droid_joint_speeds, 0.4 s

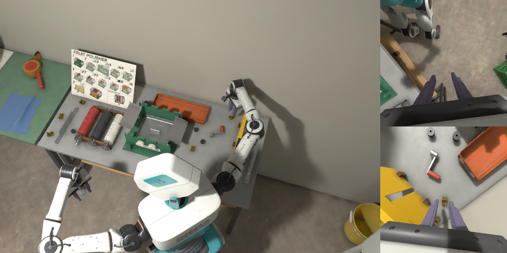R joints 112 67 -124 54 -76 84 -99, 465 -623 86, 0 -1 -100, 99 -13 0, 33. L joints 135 67 -115 111 -69 99 -123, 385 336 215, 0 0 -100, -26 97 0, 50. Torso joints 351. Base. Camera -383 245 1832, 43 -29 -85, -53 -85 2

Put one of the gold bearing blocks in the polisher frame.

[-0.18, -0.05, 0.02, -0.19, 0.10, -0.08, -0.11, 0.74, 0.00, 0.00, 0.00, 0.00, 0.00, 0.00, 0.00, 0.61, 0.000, 0.000, 0.000, 0.000]
